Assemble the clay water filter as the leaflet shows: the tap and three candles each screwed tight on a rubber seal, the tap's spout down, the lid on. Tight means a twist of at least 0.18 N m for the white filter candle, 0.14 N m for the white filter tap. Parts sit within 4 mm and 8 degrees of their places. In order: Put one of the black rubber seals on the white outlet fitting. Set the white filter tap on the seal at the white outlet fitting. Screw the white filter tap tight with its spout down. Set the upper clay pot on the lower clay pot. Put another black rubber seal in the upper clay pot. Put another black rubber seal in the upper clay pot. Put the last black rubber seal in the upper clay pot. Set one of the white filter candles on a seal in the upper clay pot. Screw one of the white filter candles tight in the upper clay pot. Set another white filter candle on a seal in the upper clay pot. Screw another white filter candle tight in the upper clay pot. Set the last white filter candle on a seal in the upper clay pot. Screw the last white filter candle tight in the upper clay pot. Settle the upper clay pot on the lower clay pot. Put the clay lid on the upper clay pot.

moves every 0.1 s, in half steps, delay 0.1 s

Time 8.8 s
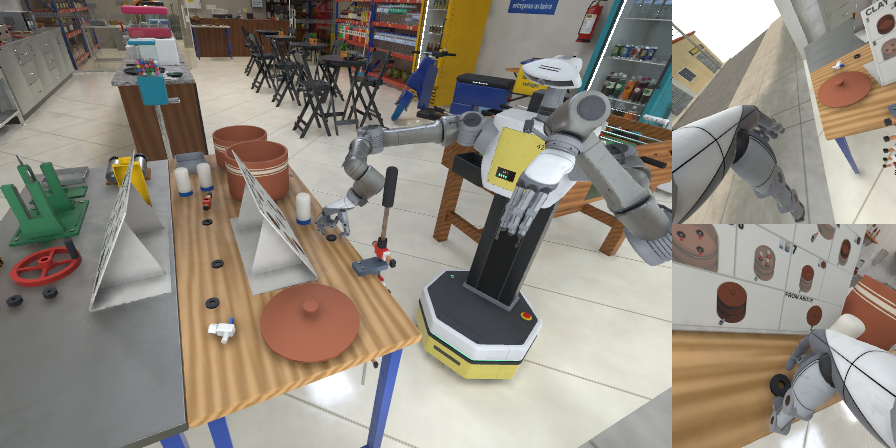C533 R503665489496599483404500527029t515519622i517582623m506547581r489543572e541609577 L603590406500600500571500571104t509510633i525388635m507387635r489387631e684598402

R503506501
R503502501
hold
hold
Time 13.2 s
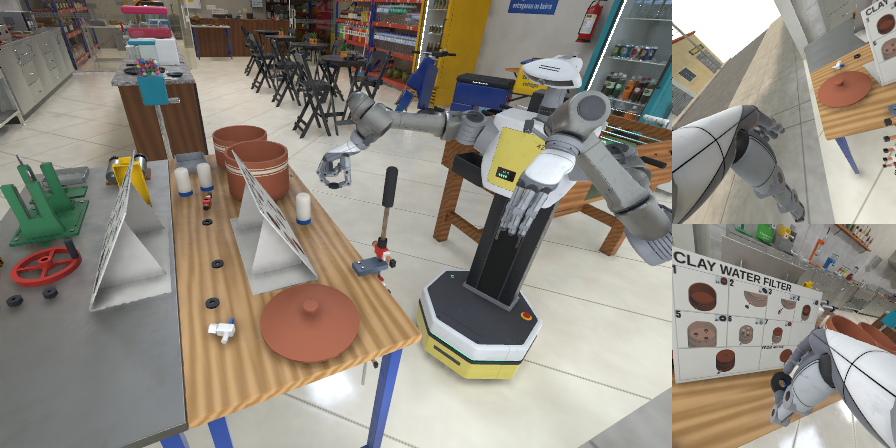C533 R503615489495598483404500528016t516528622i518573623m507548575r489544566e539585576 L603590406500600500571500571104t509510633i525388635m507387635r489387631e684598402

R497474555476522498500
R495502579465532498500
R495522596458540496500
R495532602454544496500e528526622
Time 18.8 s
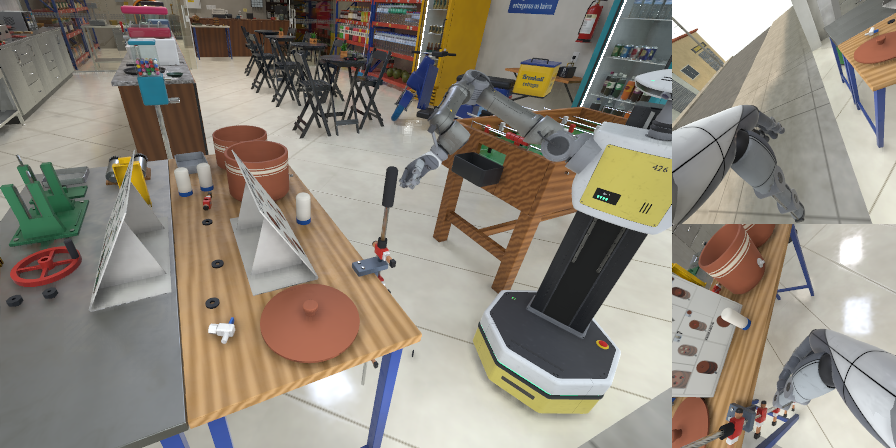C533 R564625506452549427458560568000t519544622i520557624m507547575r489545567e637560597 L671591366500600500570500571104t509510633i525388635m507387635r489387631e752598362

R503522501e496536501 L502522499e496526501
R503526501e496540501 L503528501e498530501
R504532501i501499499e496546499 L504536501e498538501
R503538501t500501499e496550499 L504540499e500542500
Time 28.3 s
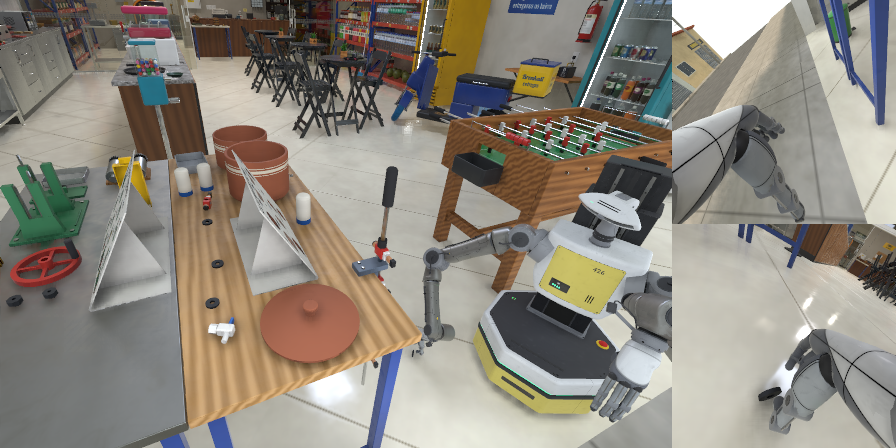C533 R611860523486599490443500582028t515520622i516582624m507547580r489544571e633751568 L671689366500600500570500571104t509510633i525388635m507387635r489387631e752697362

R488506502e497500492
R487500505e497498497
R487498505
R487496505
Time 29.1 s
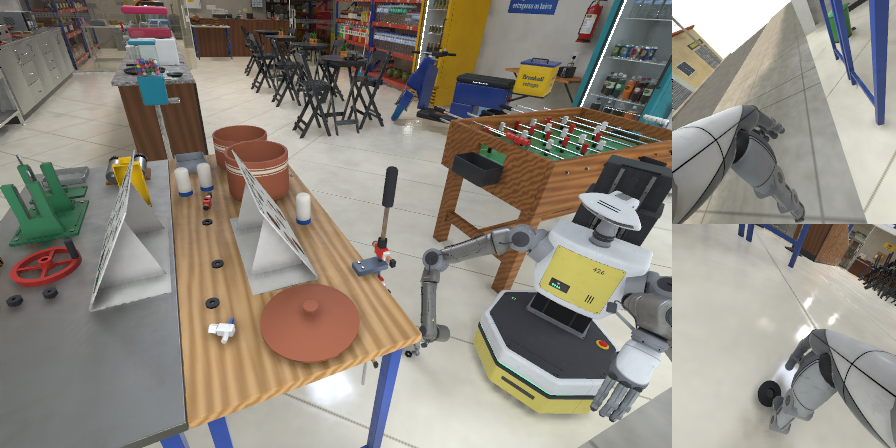C533 R607862524486599490443500582028t515520622i516582624m507547580r489544571e631750566 L671689366500600500570500571104t509510633i525388635m507387635r489387631e752697362

R498462484
R499464481
R500472483
R498484490
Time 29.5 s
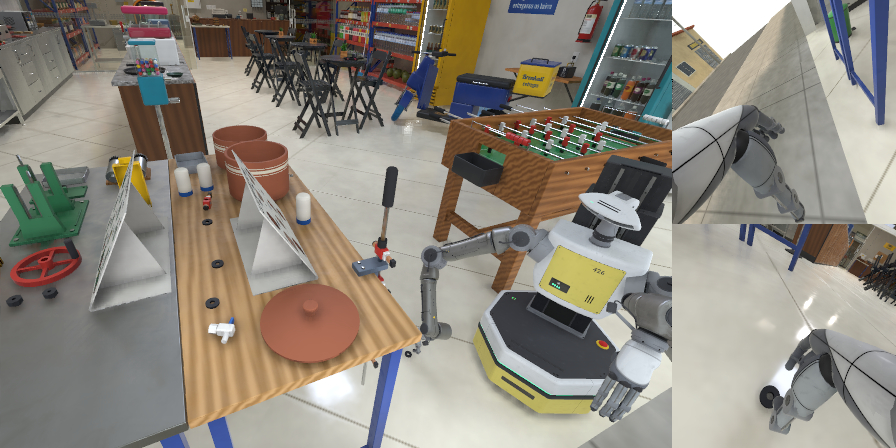C533 R607855521486599490443500582028t515520622i516582624m507547580r489544571e628746566 L671689366500600500570500571104t509510633i525388635m507387635r489387631e752697362

R499492496
R499494498
hold
hold
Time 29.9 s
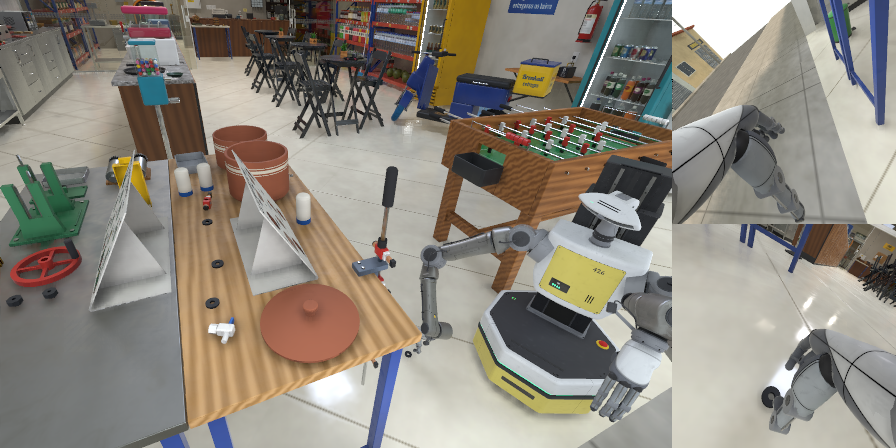C533 R606853520486599490443500582028t515520622i516582624m507547580r489544571e628746566 L671689366500600500570500571104t509510633i525388635m507387635r489387631e752697362

hold
R503510501
R503522501
R503538501
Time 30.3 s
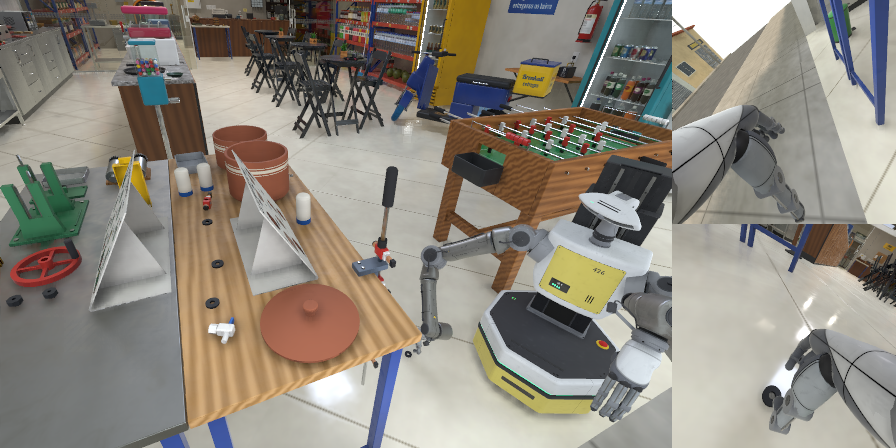C533 R607854520486599490443500582028t515520622i516582624m507547580r489544571e628746566 L671689366500600500570500571104t509510633i525388635m507387635r489387631e752697362

R502548499
R503542501
R503530501e508516480
R500520500e501508480
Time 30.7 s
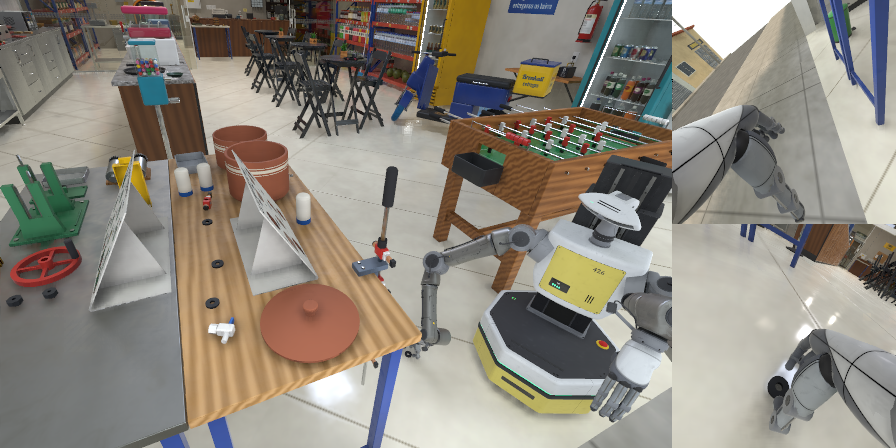C533 R607864520486599490443500582028t515520622i516582624m507547580r489544571e631752562 L671689366500600500570500571104t509510633i525388635m507387635r489387631e752697362

R499514498e498504482
R500510500e500506487
R500508500e504506492
R500508500498502501500e504506494
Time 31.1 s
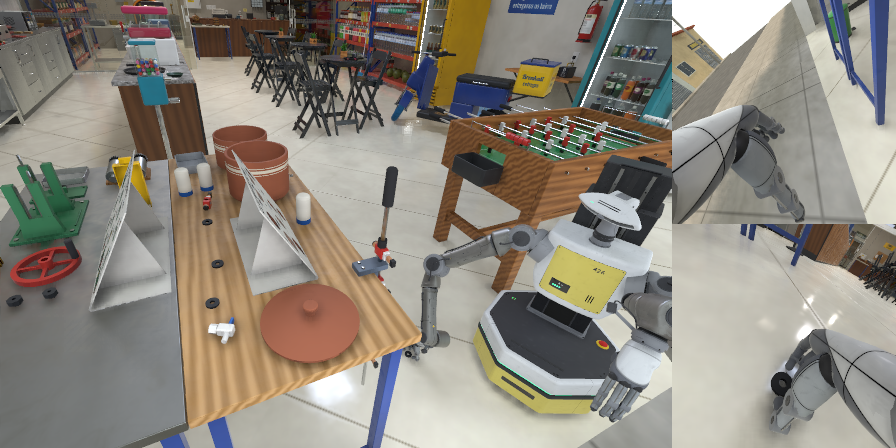C533 R607867520486598490443500582028t515520622i516582623m507547580r489544571e631753559 L671689366500600500570500571104t509510633i525388635m507387635r489387631e752697362

hold
R502508499500500500500t500500501
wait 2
R502506499
R502502499
hold
R501500497t500500501
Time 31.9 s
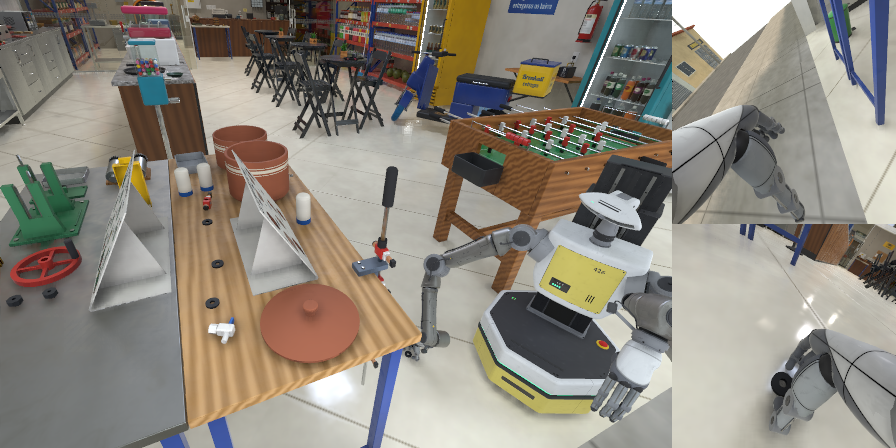C533 R607867520486598490443500582028t515520622i516582623m507547580r489544571e631753559 L671689366500600500570500571104t509510633i525388635m507387635r489387631e752697362

hold
Ri500500501
R502502499
Rt500499501
Rt500501500i500498500
Rt501504500i501495500
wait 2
Rt501504500i501495500
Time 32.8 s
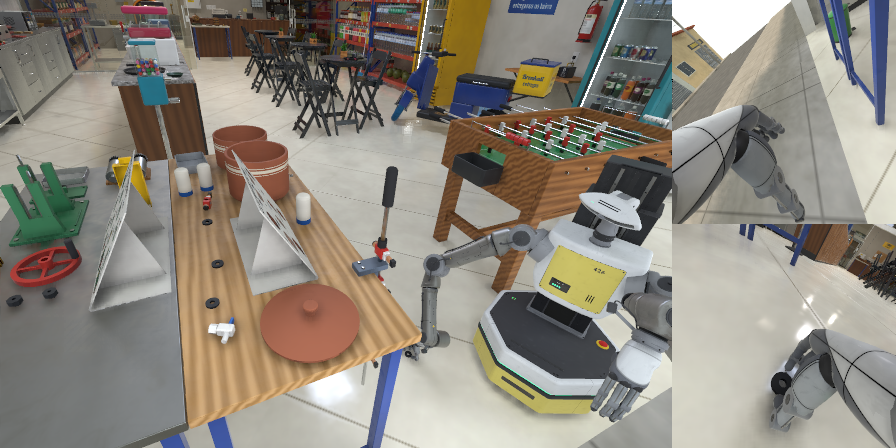C533 R607867520485598490443500582024t515523622i517580624m507547580r489544571e631753559 L671689366500600500570500571104t509510633i525388635m507387635r489387631e752697362

Rt501504500
Ri500495500
Rt501504500i500495500
Rt501504500i500495500
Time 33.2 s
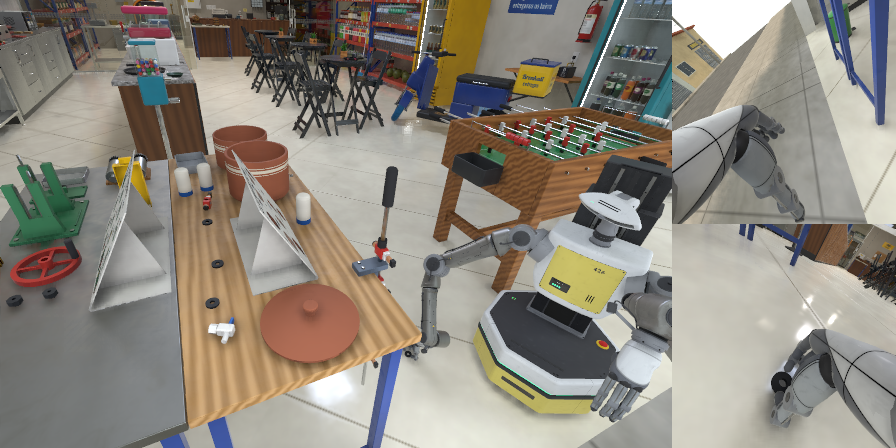C533 R607867520485598490443500582019t516527622i517577624m507547580r489544571e631753559 L671689366500600500570500571104t509510633i525388635m507387635r489387631e752697362

Rt501504500i501495500
Rt501505500i501495500
Rt500501499i500497499r500500499
Rt500501499m500500498r500500498
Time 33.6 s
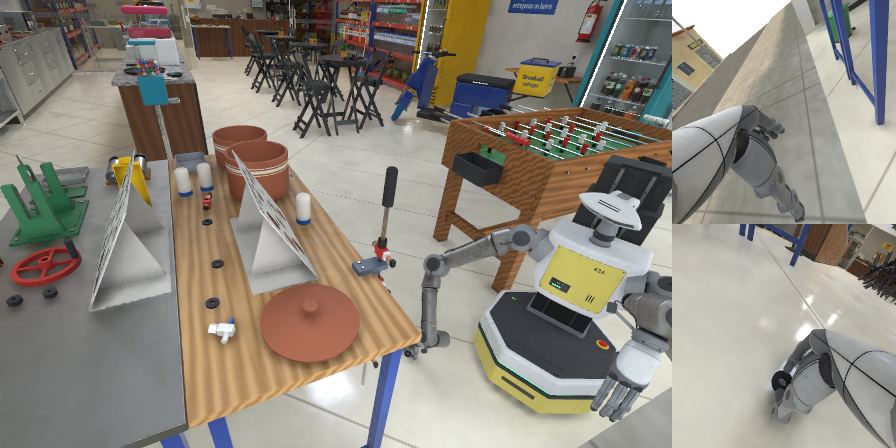C533 R607867520485598490443499582015t516530622i518576624m507547580r489544571e631753559 L671689366500600500570500571104t509510633i525388635m507387635r489387631e752697362

R503502497m500500497r500500497
Rt500502500m500500496r500500497
Ri500497500m500500497r500500497
hold
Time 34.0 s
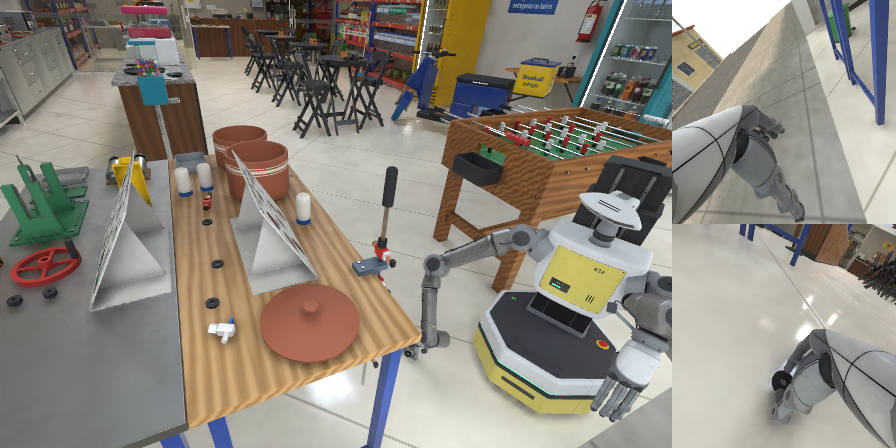C533 R607867520485598490443500582016t516530622i517575623m507547577r489544568e631753558 L671689366500600500570500571104t509510633i525388635m507387635r489387631e752697362

Rm500500499
Rr500501499
Rm500500499
R502500499
R502498499
hold
R501496497
hold
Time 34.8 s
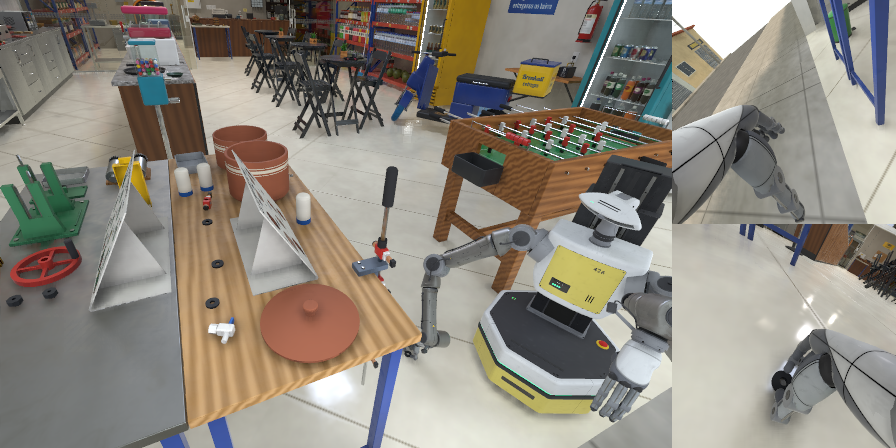C533 R607867520485598490443500582015t516530622i517575624m507547575r489545566e631753559 L671689366500600500570500571104t509510633i525388635m507387635r489387631e752697362

R500494500
R501494502
R500492500
R500488500
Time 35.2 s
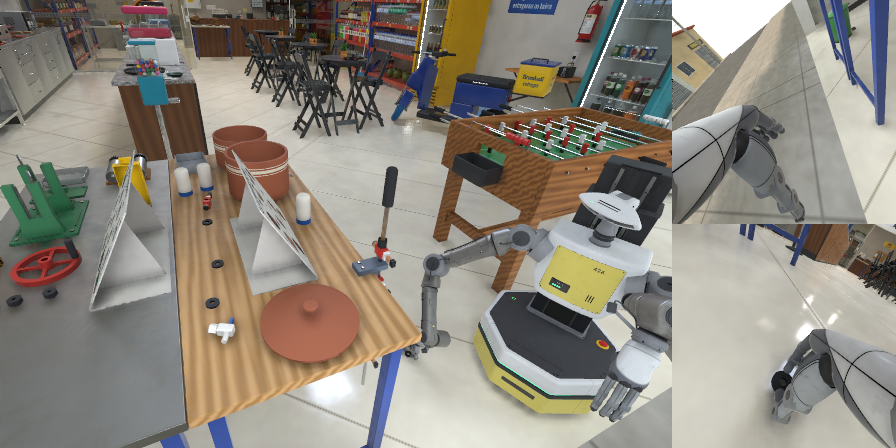C533 R607866519486598490443500582015t516530622i517575624m507547575r489545566e630752559 L671689366500600500570500571104t509510633i525388635m507387635r489387631e752697362

R500482500t500503499i501497499
R500480500t500503499
R500478500t500503499
R500480500
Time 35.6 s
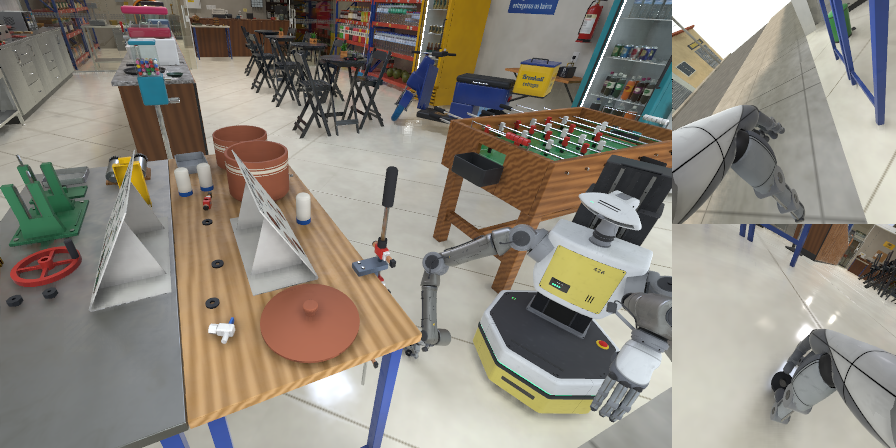C533 R607863519486598490443500582014t516530622i518574623m507547575r489545566e629750560 L671689366500600500570500571104t509510633i525388635m507387635r489387631e752697362

R500484500
R500490500
R500492500
hold
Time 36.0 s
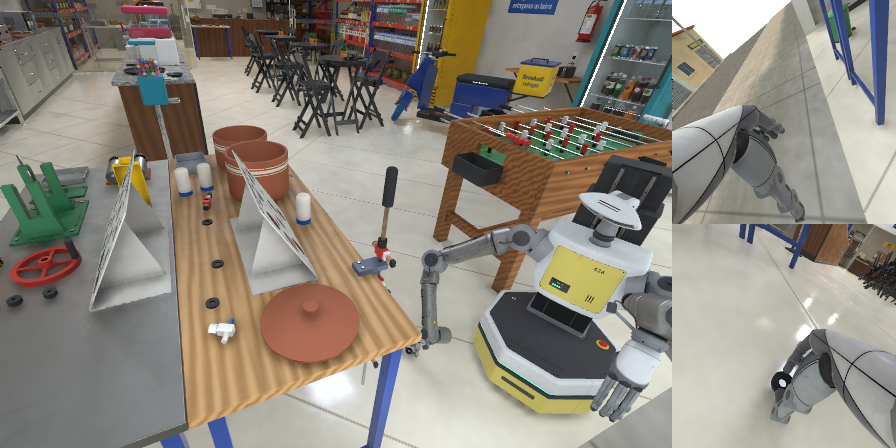C533 R607860520486598490443500582014t516530622i518574623m507547575r489545566e628749561 L671689366500600500570500571104t509510633i525388635m507387635r489387631e752697362

hold
hold
L502496499
R500492500e502496499 L502490499e500494500
R500482500e502486499 L503482501e500486500
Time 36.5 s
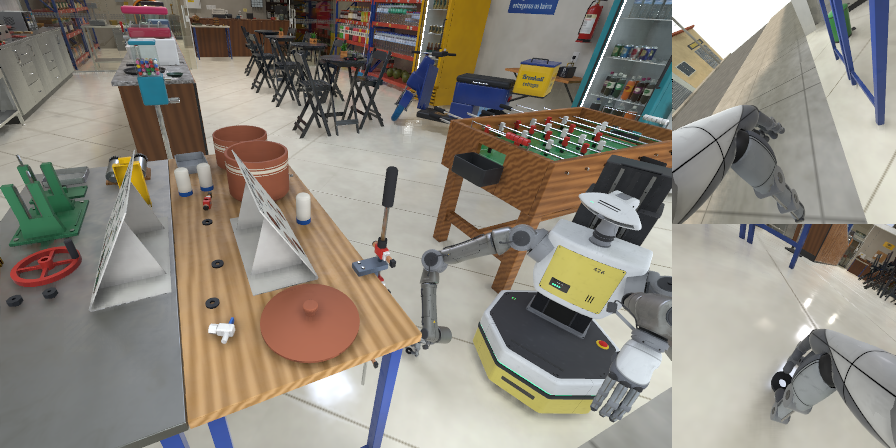C533 R607860520486598490443500582014t516530622i518574623m507547575r489545566e628748561 L671689366500600500570500571104t509510633i525388635m507387635r489387631e752697362

R500474500e501478497 L503474501e500478500
R500468500e501472497 L501468502e500470500
R500460500e501464497 L500462500e500464500
R500452500e499458498 L502454499e500458500
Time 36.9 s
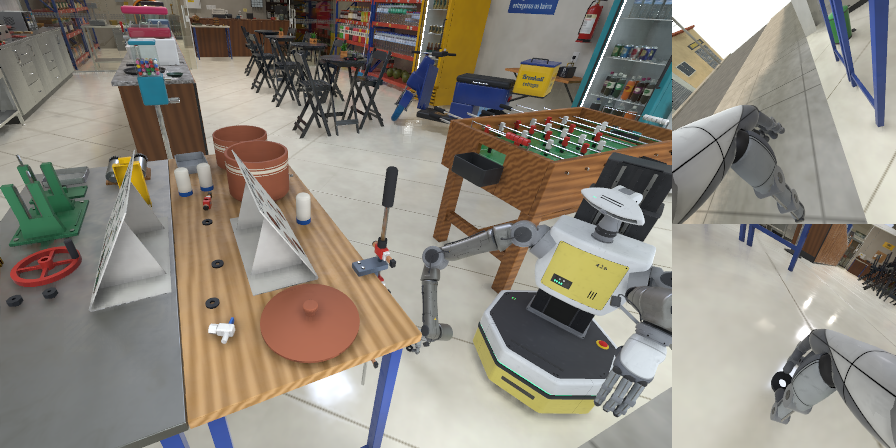C533 R607854519486598490443500582014t516530622i518574623m507547575r489545566e628743562 L671683366500600500570500571104t509510633i525388635m507387635r489387631e752692362

R500448500e498454501 L503448501e498454501
R500444500e496452501 L503444501e496452501
R500450500e498456501 L502450499e498456501
R502458499e499462498 L502458499e500462500
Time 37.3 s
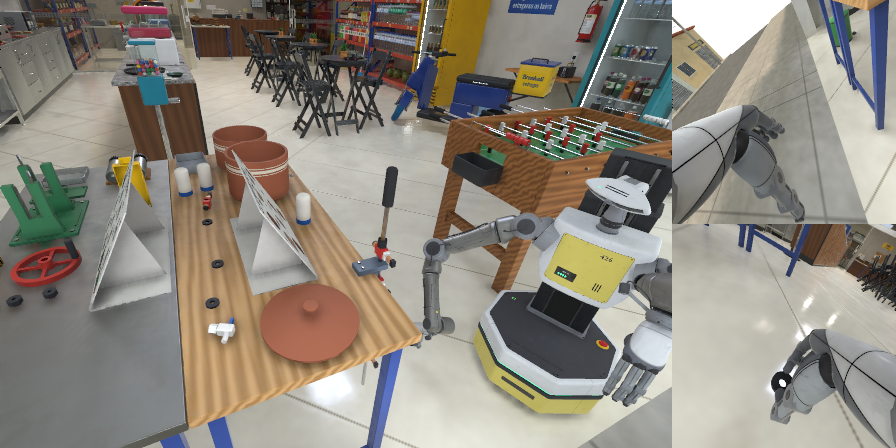C533 R607842519486598490443500582014t516530622i518574623m507547575r489545566e628733562 L671672366500600500570500571104t509510633i525388635m507387635r489387631e752681363

R502462499e501464497 L503462501e500466500
R500458500e501462497 L503460501e500462500
R500456500e502460499 L503458501e500460500
R500454500e499458498 L502454499e500458500
